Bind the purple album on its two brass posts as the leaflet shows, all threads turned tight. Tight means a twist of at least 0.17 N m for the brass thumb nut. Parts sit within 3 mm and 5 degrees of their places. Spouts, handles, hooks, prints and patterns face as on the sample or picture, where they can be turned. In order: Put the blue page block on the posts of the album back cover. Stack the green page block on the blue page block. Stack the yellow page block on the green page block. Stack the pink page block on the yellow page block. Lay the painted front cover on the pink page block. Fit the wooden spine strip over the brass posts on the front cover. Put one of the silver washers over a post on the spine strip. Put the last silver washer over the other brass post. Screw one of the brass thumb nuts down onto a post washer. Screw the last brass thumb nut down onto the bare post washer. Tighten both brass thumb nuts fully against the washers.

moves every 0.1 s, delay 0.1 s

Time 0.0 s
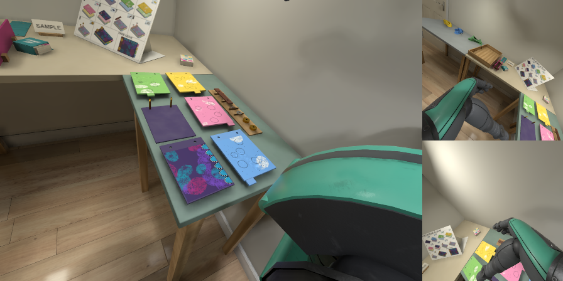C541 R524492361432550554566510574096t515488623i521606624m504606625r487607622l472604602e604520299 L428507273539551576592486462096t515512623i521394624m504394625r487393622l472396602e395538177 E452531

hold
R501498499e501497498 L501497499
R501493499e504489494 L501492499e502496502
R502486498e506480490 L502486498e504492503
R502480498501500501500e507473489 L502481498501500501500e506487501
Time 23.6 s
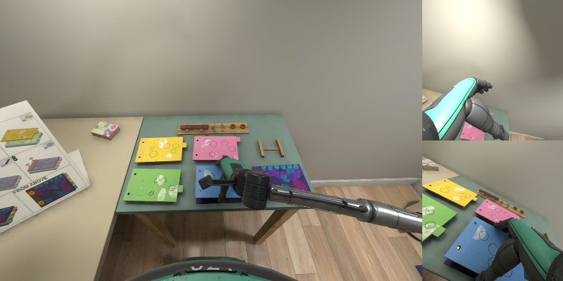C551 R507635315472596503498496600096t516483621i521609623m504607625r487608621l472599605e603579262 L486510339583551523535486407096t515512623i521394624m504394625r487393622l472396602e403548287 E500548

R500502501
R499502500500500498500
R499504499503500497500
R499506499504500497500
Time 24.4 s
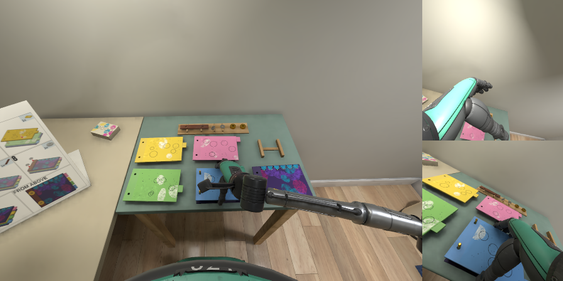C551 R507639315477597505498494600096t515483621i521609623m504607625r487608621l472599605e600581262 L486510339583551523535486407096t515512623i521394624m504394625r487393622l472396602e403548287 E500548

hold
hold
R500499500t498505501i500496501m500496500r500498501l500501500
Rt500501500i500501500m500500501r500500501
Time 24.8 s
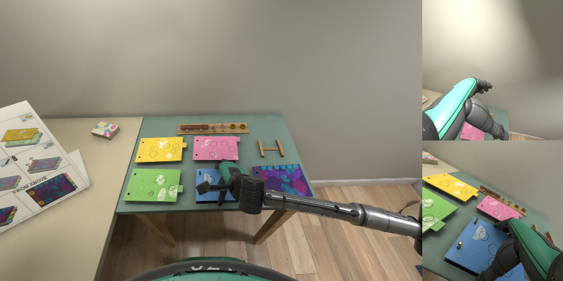C551 R506639315477597505498494600096t515483621i521609623m504607625r487608621l472600605e600582262 L486510339583551523535486407096t515512623i521394624m504394625r487393622l472396602e403548287 E500548

R500498500t500499499m500501499r500501499
R500496500t500498499i500503499m500502499r500501499l500501499
R500487500t500498499i500505497m500502498r500502498l500502499
R498477499t500498498i500504497m500503498r500503498
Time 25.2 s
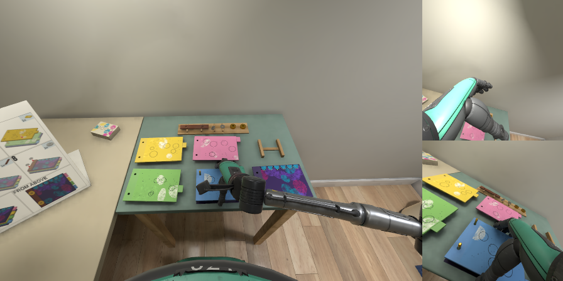C551 R506637315477597505498494600096t515481619i521611622m504610624r487610620l472601604e601581262 L486510339583551523535486407096t515512623i521394624m504394625r487393622l472396602e403548287 E500548

R490470499500500499500t500494496i500507495m500509493r500508495l500509495e494496513
R478469500499501498500t501494496i500510494m500509494r500508495l500513491e481501520
R462480500499501496500t497497498i500508495r500507496e462511525
R450494500499501495500t499499499i500506495e446517525
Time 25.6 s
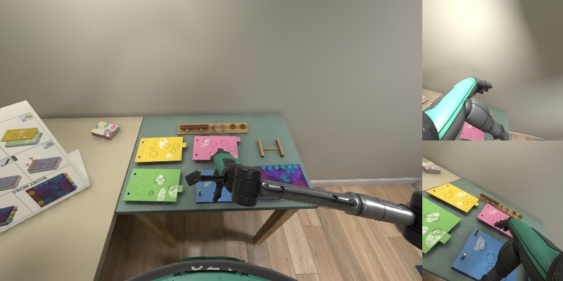C551 R495626315480598505499495600096t515475616i521616620m504619618r487619615l472613596e593582269 L486510339583551524535486407096t515512623i521394624m504394625r487393622l472396602e403548287 E500548

R443503499499502495500i500506496l499504497e438517523
R443503500499502495500
R443502500500502495500i500500499
R444503499500502495500
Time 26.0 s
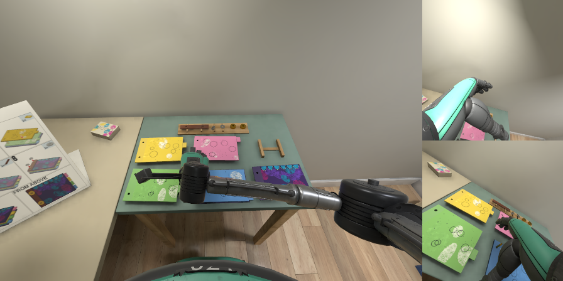C551 R475627314487599503501497600096t515475615i521621616m504619618r487620614l471616593e567588277 L486510339583551524535486407096t515512623i521394624m504394625r487393622l472396602e403548287 E500548

R444503499499502495500e435497507
R446502500499501495500e439488509
R456501500500501496500e451483509
R470501500500501498500e466487504
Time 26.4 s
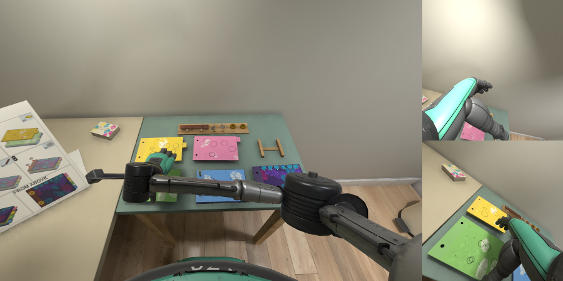C551 R454628314494600502503498600096t515475615i521618617m504619618r487620614l471616593e543584281 L486510339583551523535486407096t515512623i521394624m504394625r487393622l472396602e403548287 E500548

R485500500
R496500499500500500500
hold
hold
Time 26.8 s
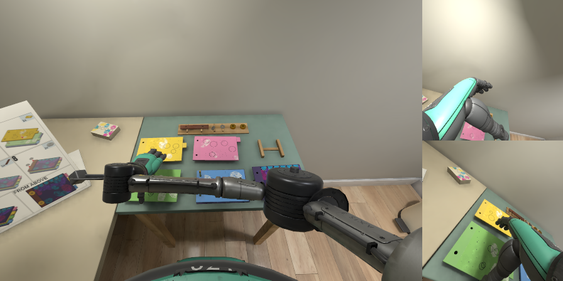C551 R450629314495600502504498600096t515475615i521618617m504619618r487620614l471616593e538582281 L486510339583551523535486407096t515512623i521394624m504394625r487393622l472396602e403548287 E500548

hold
hold
R501508499t500503502i500499500m500499500r500497501l500498502
R502516497500499500500t500504502i500497502
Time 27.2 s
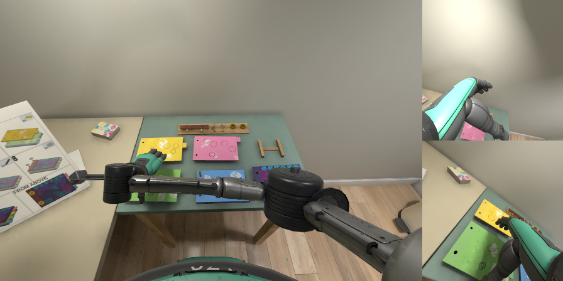C551 R450630314495600502504498600096t515475616i521618617m504619618r487619614l471616594e538583280 L486510339583551523535486407096t515512623i521394624m504394625r487393622l472396602e403548287 E500548

R503520497t500501501m500498502
R502519499t500501501i500499500m500499500
R500516500t500505502i500497501m500498501
R500512499t500501500i501500500m500499500
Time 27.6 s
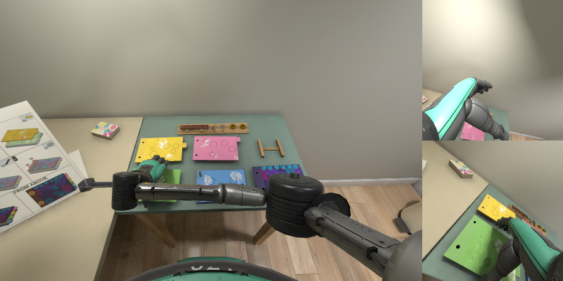C551 R451637313496600502503498600096t515478618i521615618m504617618r487617615l471614595e539585278 L486510339583551523535486407096t515512623i521394624m504394625r487393622l472396602e403548287 E500548

R500506499t500502501i500498502m500499501
Rt501505502i500496502m500498501
Rt500497500i500501500m500500501
Rt500497499
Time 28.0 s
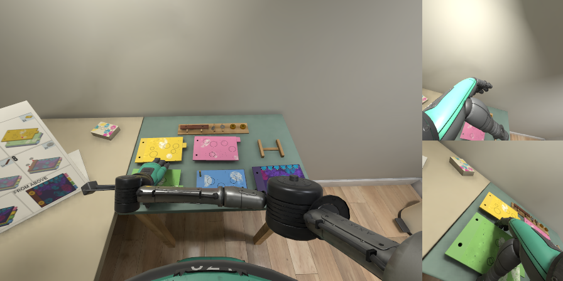C551 R451639313495600502503498600096t515482619i521613620m504616619r487617615l472614595e539586278 L486510339583551523535486407096t515512623i521394624m504394625r487393622l472396602e403548287 E500548

Rt500498500i500499501m500498502r500499501l500497502
Rt500505502i500494503m500495503r500497503l500495504
Ri500494504m500494503r500497503
Rt500506503m500494503r500495503l500495504
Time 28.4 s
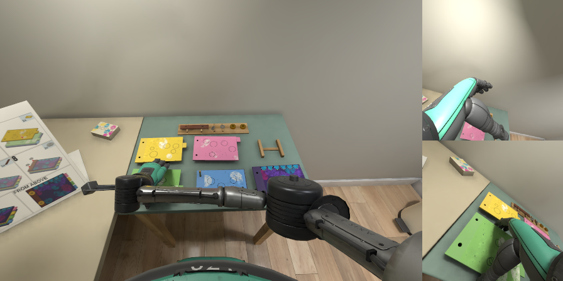C551 R451639313495600502503498600096t515482620i521612621m504612622r487615618l472610598e539586278 L486510339583551523535486407096t515512623i521394624m504394625r487393622l472396602e403548287 E500548

R500500500t500499500i500500499m500495503r500494503l500495504
Rm500495502r500494503l500493505
Rt500503501i500495502m500500499r500494502
Rt500510503i500491503m500501499r500493501
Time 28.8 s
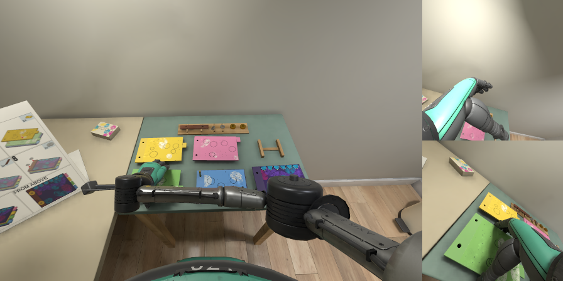C551 R451639313495600503503497600096t515480619i521611622m504607624r487608621l472602603e539586278 L486510339583551523535486407096t515512623i521394624m504394625r487393622l472396602e403548287 E500548

Rt500516505i500490504m500500499r500499500
Rt500518505i500489504m500497501r500496501
Rr500495502
Rt500516504r501500500
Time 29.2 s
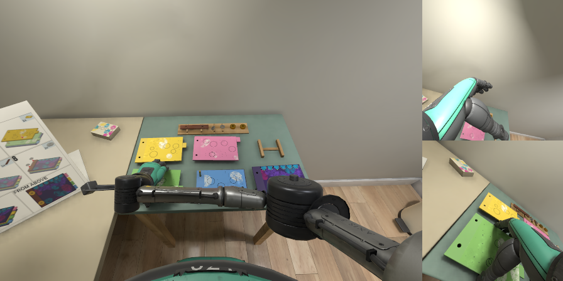C551 R451639313495600503503498600096t515483621i521611622m504609624r487609620l472600605e539586278 L486510339583551523535486407096t515512623i521394624m504394625r487393622l472396602e403548287 E500548

Ri500488504r501499500
hold
Rt499513503m500496501r500497501
hold
R500500501
R500496501
R500488501
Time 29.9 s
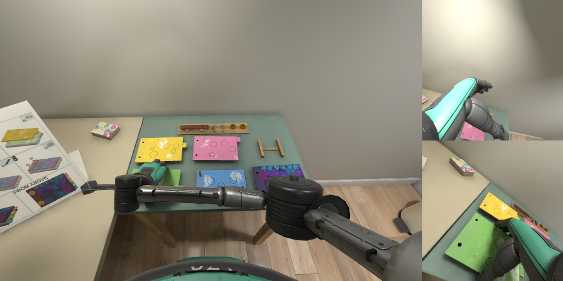C551 R451638313495600502503498600096t515484621i521612622m504609624r487610620l472600604e539585278 L486510339583551523535486407096t515512623i521394624m504394625r487393622l472396602e403548287 E500548

R501479500e503494507
R508473499e510493510
R519472500t498512503m500495501r500495501l500501499e520492514
R535481501500499500500e536495512
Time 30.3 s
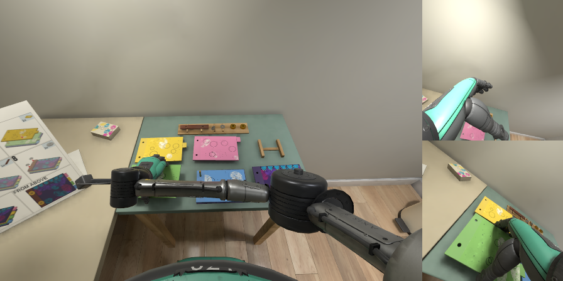C551 R456627313495600503503497600096t515484621i521611622m504609624r487610620l472600605e543583282 L486510339583551523535486407096t515512623i521394624m504394625r487393622l472396602e403548287 E500548

R548492501e549499507
R555499500499498500500r501497501e555500501
R556501500e556498498
R555501501
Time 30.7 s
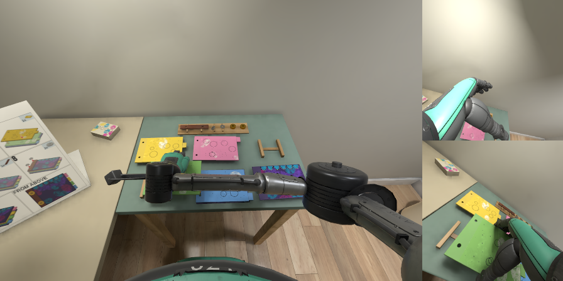C551 R478627314495600502500498600096t515484621i522611622m504609624r488610620l473598605e564582283 L486510339583551523535486407096t515512623i521394624m504394625r487393622l472396602e403548287 E500548

R555501501500499499500
R555500500500498499500
R554500500e554485485
R553500501499499500500e551482483
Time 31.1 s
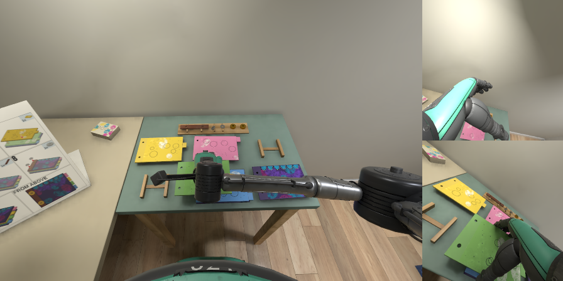C551 R498627314495600503498497600096t515484621i522611622m504609624r488610620l473598605e587579278 L486510339583551523535486407096t515512623i521394624m504394625r487393622l472396602e403548287 E500548

R549502501499499500500e546482481
R534507501e531489484
R518511500500499500500i499489504m501496500r500496502
R506509500
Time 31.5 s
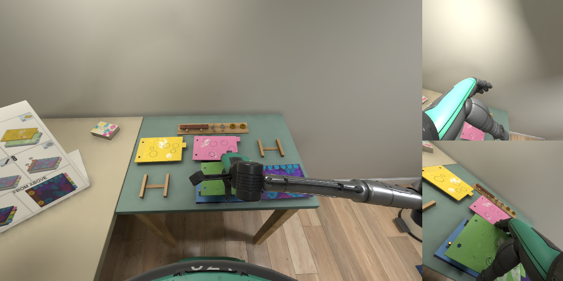C551 R512629314495600502497498600096t515484621i522611622m504609624r488610620l473598605e600573271 L486510339583551523535486407096t515512623i521394624m504394625r487393622l472396602e403548287 E500548

R501504500500500499500
Rt499512503r500494502
hold
R500499500
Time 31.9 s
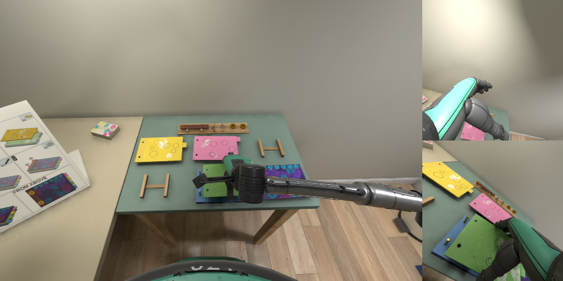C551 R513631314495600502497498600096t515484621i521611622m504609624r487609621l473598605e601574271 L486510339583551523535486407096t515512623i521394624m504394625r487393622l472396602e403548287 E500548

hold
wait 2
R500498501501500503500
R500497501502499504500
R495499500501500503500
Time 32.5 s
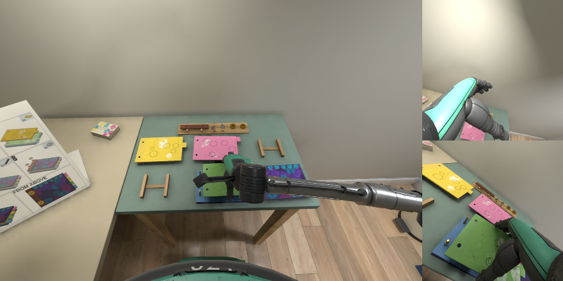C551 R513630315492600503497497600096t515484621i521611622m504609624r487609621l473599605e602573270 L486510339583551523535486407096t515512623i521394624m504394625r487393622l472396602e403548287 E500548

R489501499
R485502499500500501500
R486501500
R492501500
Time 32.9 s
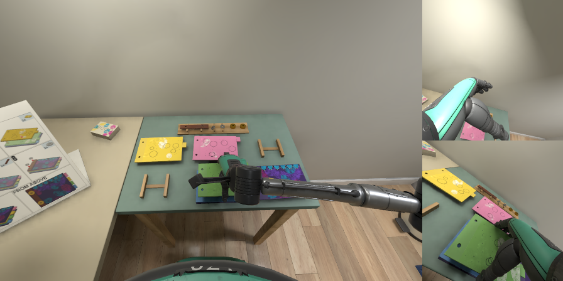C551 R508631314491600503497497600096t515484621i521611622m504609624r487609621l473599605e598576271 L486510339583551523535486407096t515512623i521394624m504394625r487393622l472396602e403548287 E500548

hold
R500501499t498512502i500489504m500496501r500493502
R500503500
R500504501
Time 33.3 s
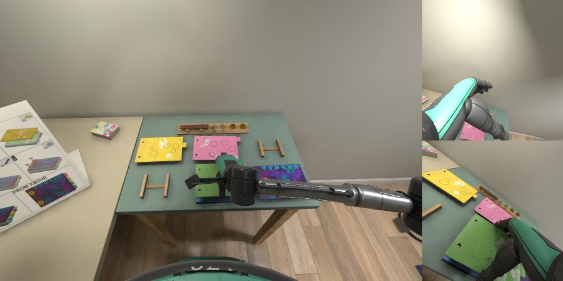C551 R507632315491600503497496600096t515485621i521611622m504609624r487609621l473599605e597576272 L486510339583551523535486407096t515512623i521394624m504394625r487393622l472396602e403548287 E500548

R500504501
R500503500
R500503500t497510502i500488504m500494501r501492502
R501505500499500503500
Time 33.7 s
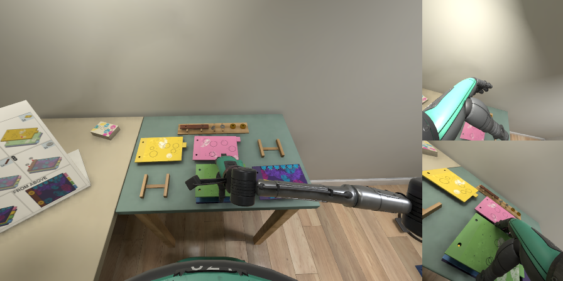C551 R507633315491600503497496600096t515485621i521612622m504609624r487609621l473599605e597577271 L486510339583551523535486407096t515512623i521394624m504394625r487393622l472396602e403548287 E500548

R502506501498500506500
R503506501496500505500
R502504501495500502500
R500502501
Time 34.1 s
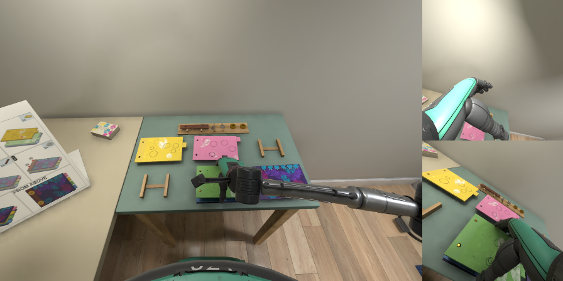C551 R507635315485599498497501600096t515484621i522610622m504609624r487609621l473599605e599576270 L486510339583551523535486407096t515512623i521394624m504394625r487393622l472396602e403548287 E500548

R499502500501500498500
R499504499503500497500e495501503
R499507499503500496500
R498507499503500497500
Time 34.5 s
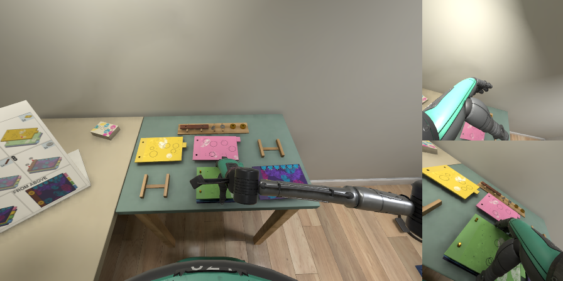C551 R507638315489599501497499600096t515484621i522610622m504609624r487609621l472600605e598577271 L486510339583551523535486407096t515512623i521394624m504394625r487393622l472396602e403548287 E500548

R499507498503500497500
R499504499
hold
hold
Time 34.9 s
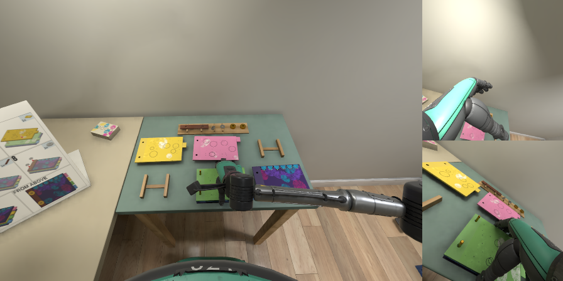C551 R507639315491600503497496600096t515484621i521610622m504609624r487609621l472600605e596578271 L486510339583551523535486407096t515512623i521394624m504394625r487393622l472396602e403548287 E500548

hold
Rt498506501i500495502m500498500r500497501l500501500
R500499500t500499500i500499500m500499500r500500501l500499500
R500498500t500499499i500501499m500501499r500501499l500501500
R500496500t500498499i500501499m500501499r500501499l500502499
R500487500t500499499i500503499m500503499r500502498l500503499
R499477501t500498498i500503498m500503498r500503498l500502499
